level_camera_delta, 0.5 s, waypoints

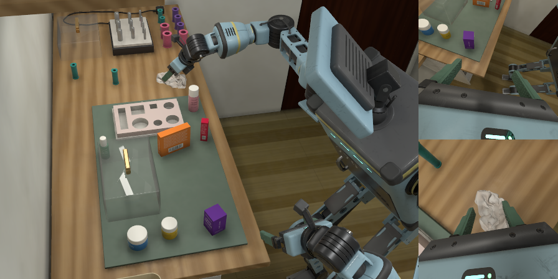R -101 1116 1509, -49 82 30, 53 1 85, 60. L 229 949 677, -30 66 69, 92 2 38, 110. Base. Camera 1155, 3 70 72, 100 -4 0

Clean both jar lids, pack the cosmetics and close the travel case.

R527422454500493500497 L500500500
